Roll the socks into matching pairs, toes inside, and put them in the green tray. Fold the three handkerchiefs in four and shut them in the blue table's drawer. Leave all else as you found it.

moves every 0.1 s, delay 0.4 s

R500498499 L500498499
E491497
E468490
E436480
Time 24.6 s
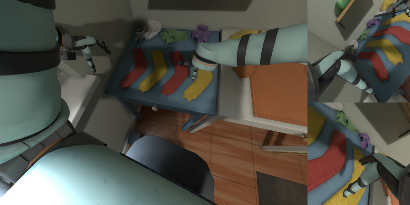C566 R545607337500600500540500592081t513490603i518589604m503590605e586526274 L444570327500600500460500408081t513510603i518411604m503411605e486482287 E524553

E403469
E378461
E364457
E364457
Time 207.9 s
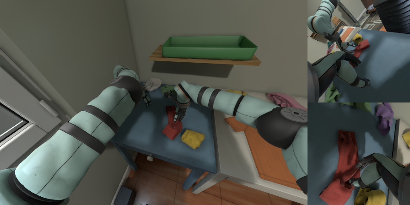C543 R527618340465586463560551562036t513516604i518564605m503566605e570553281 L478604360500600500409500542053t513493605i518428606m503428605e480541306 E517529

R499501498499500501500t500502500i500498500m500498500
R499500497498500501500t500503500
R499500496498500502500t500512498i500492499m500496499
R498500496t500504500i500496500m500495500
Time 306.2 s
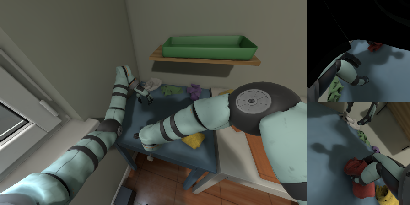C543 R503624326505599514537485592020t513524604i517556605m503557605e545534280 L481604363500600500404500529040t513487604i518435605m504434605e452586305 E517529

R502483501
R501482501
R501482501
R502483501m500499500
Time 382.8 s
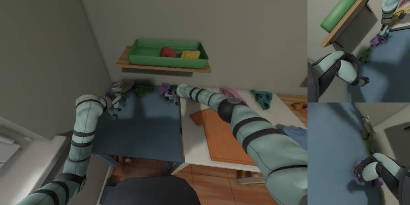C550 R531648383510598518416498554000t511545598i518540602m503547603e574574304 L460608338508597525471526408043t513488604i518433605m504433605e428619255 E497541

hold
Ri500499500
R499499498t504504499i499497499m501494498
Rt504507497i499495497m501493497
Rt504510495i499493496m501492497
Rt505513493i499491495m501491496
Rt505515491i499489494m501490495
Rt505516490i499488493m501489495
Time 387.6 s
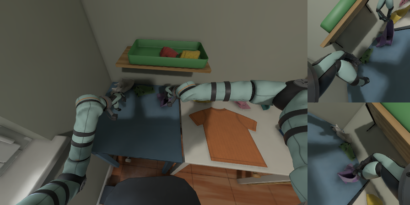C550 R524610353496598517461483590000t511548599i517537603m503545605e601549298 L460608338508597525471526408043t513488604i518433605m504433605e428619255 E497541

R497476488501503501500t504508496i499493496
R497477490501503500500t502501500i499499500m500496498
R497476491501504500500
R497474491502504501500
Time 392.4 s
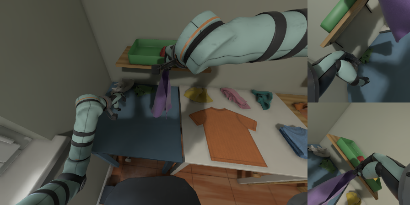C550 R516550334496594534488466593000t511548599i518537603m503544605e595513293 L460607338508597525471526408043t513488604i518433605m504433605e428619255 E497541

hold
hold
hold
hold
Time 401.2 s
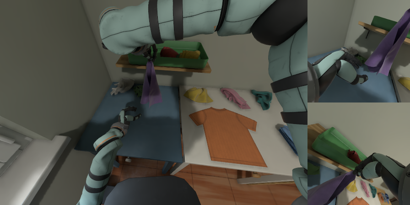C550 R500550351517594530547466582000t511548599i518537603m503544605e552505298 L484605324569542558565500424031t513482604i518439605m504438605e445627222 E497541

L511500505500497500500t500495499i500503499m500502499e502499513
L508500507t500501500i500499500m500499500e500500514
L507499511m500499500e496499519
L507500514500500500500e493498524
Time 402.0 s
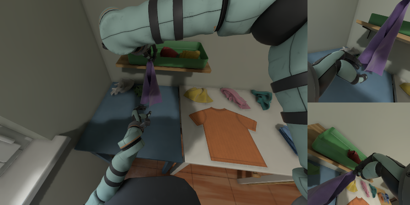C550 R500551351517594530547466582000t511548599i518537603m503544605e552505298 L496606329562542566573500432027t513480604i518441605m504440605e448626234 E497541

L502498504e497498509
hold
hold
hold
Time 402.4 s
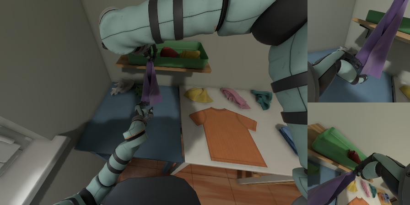C550 R500550351517594530547466582000t511548599i518537603m503544605e552504297 L498606335562542566573500432028t513481604i518440605m504440605e445625241 E497541

hold
hold
hold
hold
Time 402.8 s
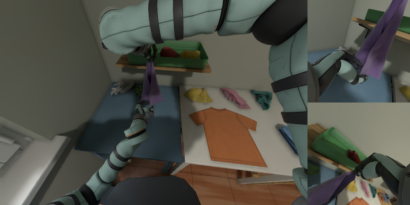C550 R500550351517594530547466582000t511548599i518537603m503544605e552504297 L498606337562542566573500432028t513481604i518440605m504440605e444624243 E497541

hold
hold
hold
L500499499
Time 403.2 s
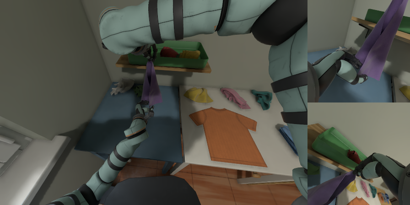C550 R500550351517594530547466582000t511548599i518537603m503544605e552504297 L498606337562542566573500432028t513481604i518440605m504440605e444624243 E497541

hold
hold
L500498499
Lt500499500i500501500m500501500
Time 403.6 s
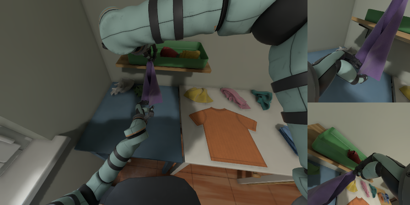C550 R500550351517594530547466582000t511548599i518537603m503544605e552504297 L498606337562542566573500432028t513481604i518440605m504440605e444624243 E497541

Lt500497500
Lt500499500e495499505
hold
Lt500496500i500503500m500501500
Lt500498500m500503500
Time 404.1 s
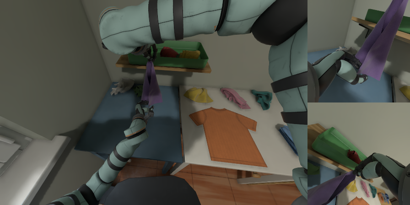C550 R500550351517594530547466582000t511548599i518537603m503544605e552504297 L498606337562542566573500432028t513481604i518440605m504440605e444624243 E497541

Lt500498500i500502500m500501500
hold
hold
L500499498t500496499i500503499m500501500
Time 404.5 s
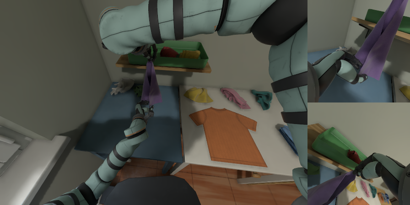C550 R500550351517594530547466582000t511548599i518537603m503544605e552504297 L498606337562542566573500432024t513478604i518442605m504441605e443624244 E497541

Lt500498500i500503500m500504500
Lt500498500i500503500
Lt500499501i500502501m500504501
Lt500499500i500501500m499500500
Lt500501500m500501500
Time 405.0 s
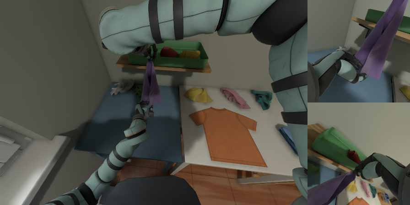C550 R500550351517594530547466582000t511548599i518537603m503544605e552504297 L498606336562542566573500432019t513475604i518445605m504443605e443624244 E497541

Lt500498500i500502500m500502500
Lt500494499i500504499m500503499
Lt500497500i500503500m500504500
Lt499500500i500501500m500501500
Lt500497500i500502500m500501500
Lt500501500i500500501
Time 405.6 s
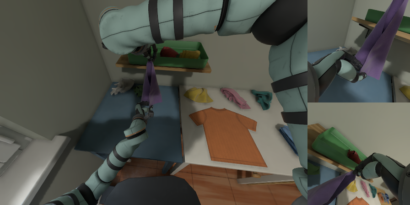C550 R500550351517594530547466582000t511548599i518537603m503544605e552504297 L498606336562542566573500432015t513474604i518447605m503447605e443624244 E497541

Lt500497499i500502499m500502499
Lt500501500i500501500m500501500
Lt500498500i500502499
Lt500494499i500504499m500501500
Lt501490497i500506498m500503499
Lt500502501i500499501m500501501
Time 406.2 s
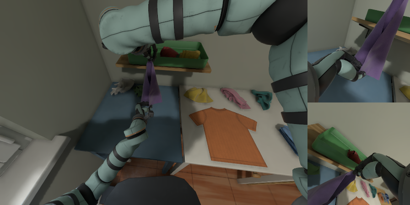C550 R500550351517594530547466582000t511548599i518537603m503544605e552504297 L498606336562542566573500432006t513470603i517452605m503450604e443624244 E497541

L501498498t500500502i500501502m500504501
Li500502501
Lt500497501i500505500m500505500
Lt500494500i500507499m500506500
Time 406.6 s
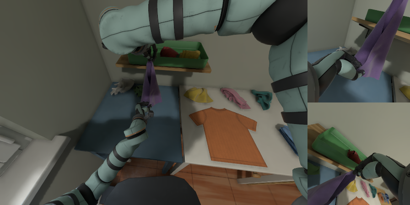C550 R500550351517594530547466582000t511548599i518537603m503544605e552504297 L498606336562542566573500432000t513466603i518454604m503452604e443624244 E497541

Lt500493499m500506499
Lt500492499i500507498m500506499
Lt500490497m500502499
Lt501485495i499509497m501503498
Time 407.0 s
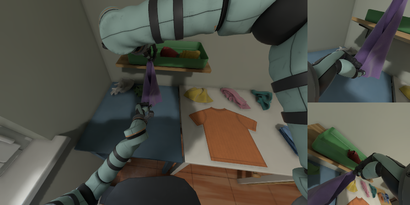C550 R500550351517594530547466582000t511548599i518537603m503544605e552504297 L498606336562542566573500432000t513467605i518455606m503455606e443624244 E497541

Lt501480493i498512495m501506497
hold
hold
hold
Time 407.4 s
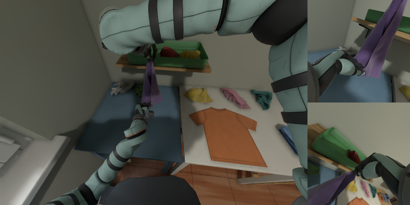C550 R500550351517594530547466582000t511548599i518537603m503544605e552504297 L498606336562542566573500432000t513466606i519457606m504459605e443624244 E497541

hold
hold
hold
hold
hold
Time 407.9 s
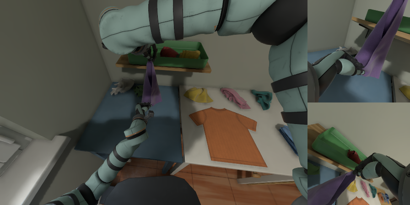C550 R500550351517594530547466582000t511548599i518537603m503544605e552504297 L498606336562542566573500432000t513464605i520457606m504461605e443624244 E497541

hold
hold
hold
hold
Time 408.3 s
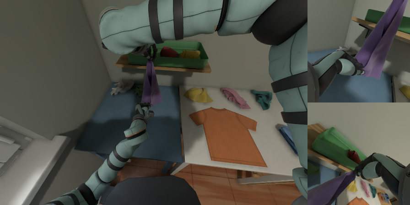C550 R500550351517594530547466582000t511548599i518537603m503544605e552504297 L498606336562542566573500432000t513464605i520457606m504461605e443624244 E497541

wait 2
R504499498500499501500 L498498499499502502500e492498506
R507500496500498501500 L495497500498504504500e485496512
R511501495500497502500 L492496500496506506500e479494517
R516502494499496503500 L489495500494508508500e474491521
R518503493499495503500t503503499i499497499m501495498 L488494501494510510500e476490520
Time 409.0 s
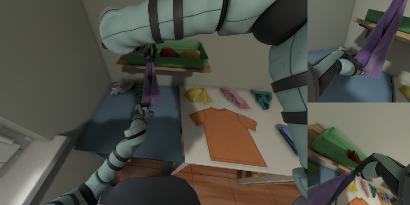C550 R500550351517594530546466582000t511548599i518537603m503544605e553504298 L498606336562542566573500432000t513464605i520457606m504461605e442624245 E497541

R519504493499495503500t503506497i499495497m501494497 L488493501495510511500e481490516
R518505493499495503500t504508495i499493496m501493496 L488493500495509510500
R517506493499496503500t504511494i499491495m501492496 L488492501496509509500
R518508492498496502500t505513492i499489494m502491495 L487490502496509510500
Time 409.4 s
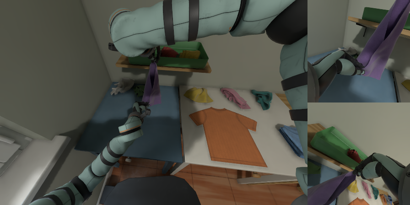C550 R505552349512595530543468584000t511548599i518537603m503544605e563505298 L494605336563553556565502424000t513464605i520457606m504461605e432620252 E497541

R518509492499496502500t506516490i499487492m502490494 L487488503496508510500
R517509493499496503500i499488493 L488488502497508509500
R516509493499496503500 L489489502498507509500
R512507493499497501500t504513492i499491495m500492495 L491490501498505507500
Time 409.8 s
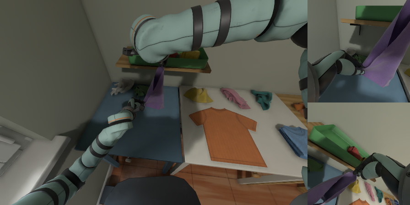C550 R512555347506595530539470587000t510548599i516537602m502543605e572506298 L489604337562565545555505417000t513463605i520457606m504461605e427618256 E497541

R508504495499498501500t504514491i499490494m500491495 L494493500498504504500
R504501497t504513492i499490495m500492495 L497495500499502502500
Rt503506497i499495498m500494497
Rt502501500i500499500m500496498
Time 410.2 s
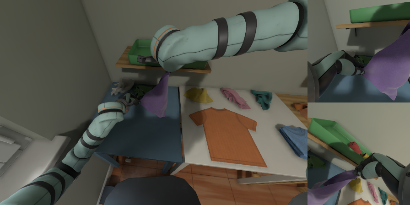C550 R520560344500596529533473590000t512548599i517536602m504543605e585510297 L483599338556576534543509410000t512463605i520458606m504461605e422612264 E497541

Ri500498499 L500499499
hold
hold
R499498499
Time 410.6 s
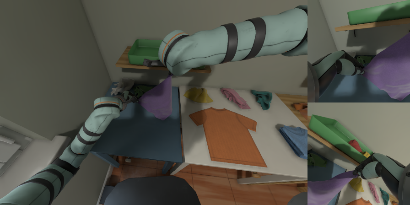C550 R521561343499596528533474591000t511548599i516536602m503543605e587511296 L482598338554578531540508409000t512463605i520458606m504461605e421611265 E497541

hold
hold
hold
hold
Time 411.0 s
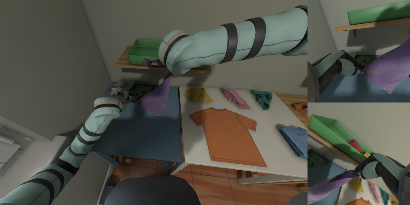C550 R521561343499596528533474591000t511548599i517536602m503544605e587511296 L482598338555578531540508409000t512463605i520458606m504461605e421611265 E497541

Le507505497
Le521512491
Le532516487
L501498499501500500500e536515486
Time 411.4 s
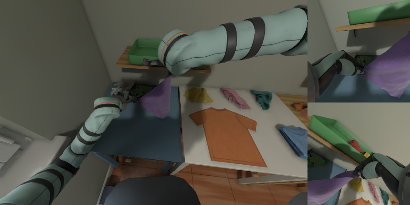C550 R521561343499596528533474591000t511548599i517536602m503544605e586511296 L482598338555578531540508409000t512463605i520458606m504461605e421611265 E497541

L500499499e532511488
Le518505494
hold
hold
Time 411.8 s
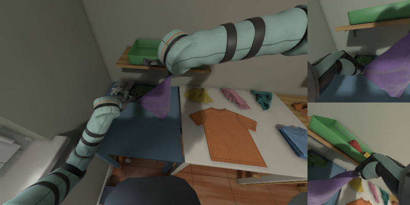C550 R521561343499596528533474591000t511548599i517536602m503544605e586511296 L482598338555578531540508409000t512463605i520458606m504461605e433617260 E497541

hold
hold
hold
hold
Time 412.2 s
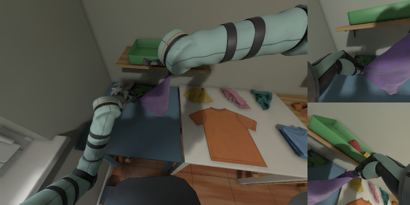C550 R521561343499596528533474591000t511548599i517536602m503544605e586511296 L481598338555578531540509409000t512463605i520458606m504461605e438619258 E497541

hold
hold
hold
hold
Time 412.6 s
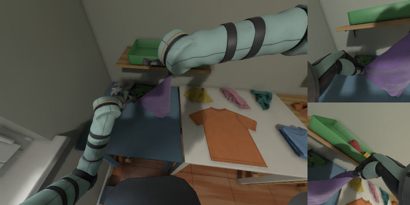C550 R521561343499596528533474591000t511548599i517536602m503544605e586511296 L482598338555578531540509409000t512463605i520458606m504461605e438619258 E497541

hold
hold
hold
hold
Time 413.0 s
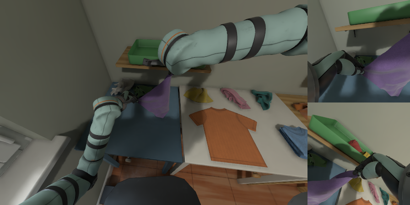C550 R521561343499596528533474591000t511548599i517536602m503544605e586511296 L482598338555578531540509409000t512463605i520458606m504461605e438619258 E497541

hold
hold
hold
hold
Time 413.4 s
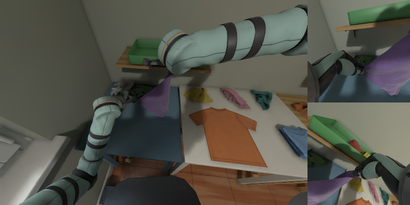C550 R521561343499596528533474591000t511548599i517536602m503544605e586511296 L482598338555578531540509409000t512463605i520458606m504461605e438619258 E497541

hold
hold
hold
hold
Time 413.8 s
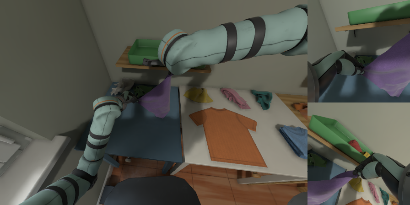C550 R521561343499596528533474591000t511548599i517536602m503544605e586511296 L482598338555578531540509409000t512463605i520458606m504461605e438619258 E497541

hold
hold
hold
hold
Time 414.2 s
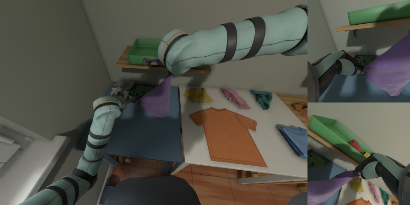C550 R521561343499596528533474591000t511548599i517536602m503544605e586511296 L482598338555578531540509409000t512463605i520458606m504461605e438619258 E497541

hold
hold
hold
hold
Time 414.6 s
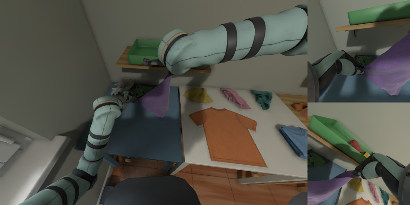C550 R521561343499596528533474591000t511548599i517536602m503544605e586511296 L482598338555578531540509409000t512463605i520458606m504461605e438619258 E497541

R502501498 L499496500500501502500e496497506
R505504496500499501500 L497493500499502503500e490494511
R508508494499497501500 L495490501499504505500e485490516
R510511493499496502500 L493487502499506508500e487488519
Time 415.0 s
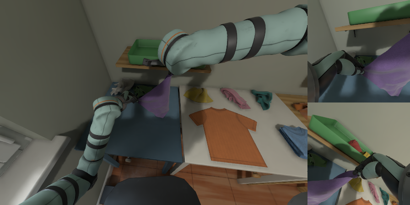C550 R521561343499596528533474591000t511548599i517536602m503544605e586511296 L482598338555578531540509409000t512463605i520458606m504461605e438619258 E497541

R512513492499496503500 L492484503499507509500
R513515491499496503500 L493483503499508510500
R511514491499496502500 L494483502499508510500
R509513492498496502500 L496484501499507510500
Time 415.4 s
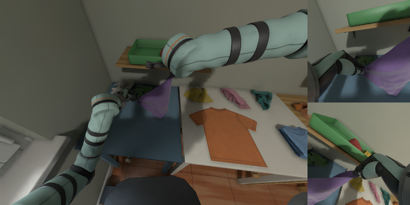C550 R524564341497596527530475592000t511548599i517536602m503544605e592514295 L480595338551581528535510407000t512463605i520458606m504461605e433615264 E497541

R508514492498496503500 L497484501500508511500
R507515491498496503500 L498484501500509512500
R507514491498495503500 L499484501501508512500
R506513492498495503500 L500485501501508511500
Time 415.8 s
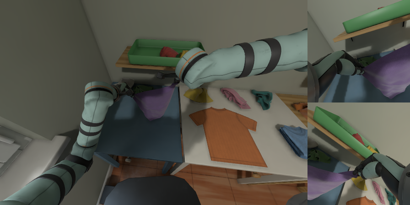C550 R528570338491596525525477594000t511548599i517536602m503544605e600519293 L477589340541589521522513403000t512463605i520458606m504461605e432609272 E497541

R504510494499496502500 L500488500501506508500
R503506496 L499491500501504506500
R501503497500499501500
L499497499
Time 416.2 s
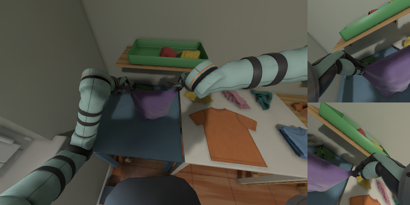C550 R531576335486596522520481596000t511548599i517536602m503544605e605523291 L476584340529594518509516402000t512462605i520458606m504461605e432604278 E497541

Rt503504498i499495498m501495497
Rt503501500i500497499m501496498
hold
Rt503502499i500496498m501495498
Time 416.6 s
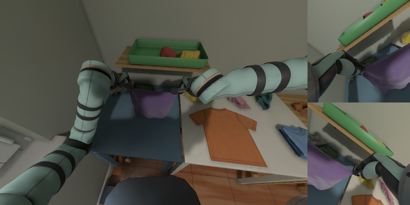C550 R532580334482596521517482597000t511548599i517537603m503544605e608526290 L475581341521596517501517401000t512462605i520458606m504461605e431601281 E497541

Rt503501500i499497499m501496498
hold
hold
hold
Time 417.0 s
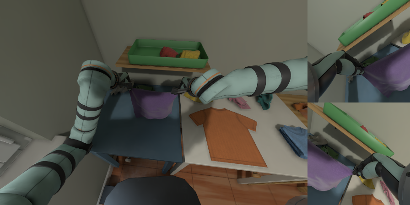C550 R532580334482596521517482597000t512548599i518537603m503544605e608526290 L475580341521596517501517401000t512462605i520458606m504461605e432601281 E497541

Rm501495498
Ri499496498
hold
hold
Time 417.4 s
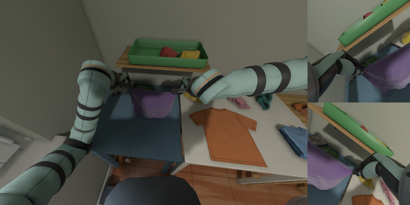C550 R532580334482596521517482597000t511548599i517537603m503544605e608526290 L475580341521596517501517401000t512462605i520458606m504461605e432601281 E497541

hold
hold
hold
hold
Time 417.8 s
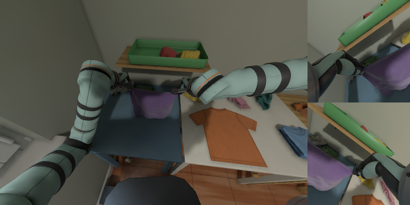C550 R532580334482596521517482597000t511548599i517537603m503544605e608526290 L475580341521596517501517401000t512462605i520458606m504461605e432601281 E497541

hold
R500499495 L499499495
R499499491 L499500491
R498500486 L498500486
R497501483 L498501482500501500500
R497502482 L498502482
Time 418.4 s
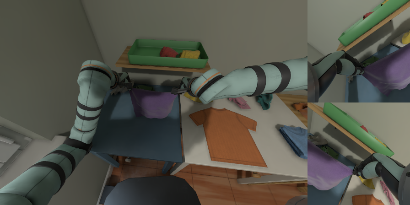C550 R532580333482596521517482597000t511548599i517537603m503544605e608526289 L475580341521596517501517401000t512462605i520458606m504461605e432601281 E497541

R497503484 L498503484
R498503490 L498504489
R499504495 L499504495
R500507500 L500506501
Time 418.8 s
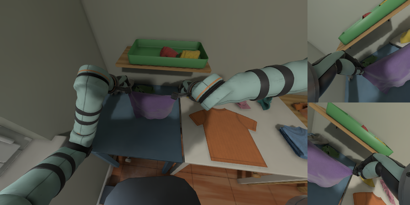C550 R532581328482596521517482597000t511548599i517537603m503544605e608526290 L475581335521596517500518402000t512462605i520458606m504461605e431604278 E497541

R501509504 L500508505
R501510507 L500510507
R501510509 L501510508
R501508509t503503499i499495498m501495497 L501509508
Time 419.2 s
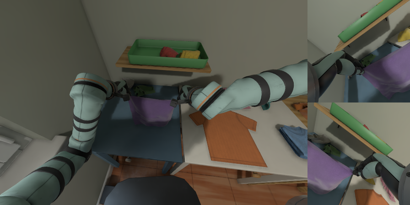C550 R531584324482596521517482597000t511548599i517537603m503544605e607527291 L475584331521596517500517402000t512462605i520458606m504461605e430606276 E497541

R501507508t503506497i499493496m501494496 L500507509
R501506508t503501499i500496498m501495497 L501505509
R501504510 L501504509
R501504511t503501500 L501503510
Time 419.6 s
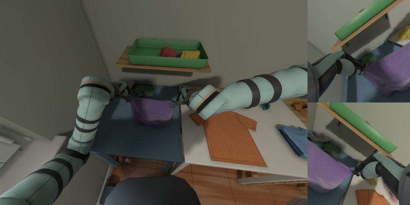C550 R532589328483596521517482597000t511548599i517537603m503544605e607531292 L475589335521596517500517401000t512462605i520458606m504461605e428607274 E497541

R501503511 L501503511
R501503511i499497499 L501503511
R502503511500500500500 L501503511
R501503511 L501503511
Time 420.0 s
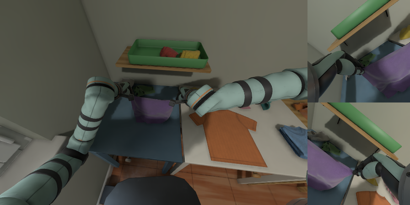C550 R532592333483596520517482597000t512548599i518537603m504543605e607533293 L476592340521596517500517401000t512462605i520458606m504461605e428606274 E497541

R501502511e497500502 L501503511
R501503511 L501503511
R501504510 L501504510
R501505510 L501504510
